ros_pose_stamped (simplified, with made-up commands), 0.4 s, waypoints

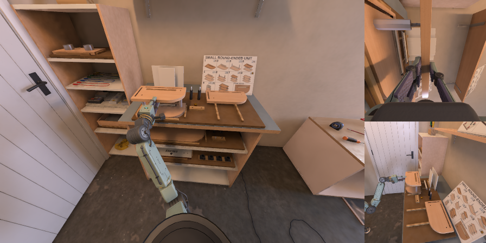R 812 211 142, 100 -1 4, -4 0 100, 18. Base. Head 5 40. Camera 241 8 488, 76 7 -64, 9 -100 0
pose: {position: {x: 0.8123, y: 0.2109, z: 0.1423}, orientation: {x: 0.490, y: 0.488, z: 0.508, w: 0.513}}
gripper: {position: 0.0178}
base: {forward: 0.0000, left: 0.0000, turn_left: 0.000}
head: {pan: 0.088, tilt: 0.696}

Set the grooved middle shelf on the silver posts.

pose: {position: {x: 0.8122, y: 0.2112, z: 0.1343}, orientation: {x: 0.487, y: 0.483, z: 0.511, w: 0.518}}
gripper: {position: 0.0003}
base: {forward: -0.0001, left: 0.0000, turn_left: 0.000}
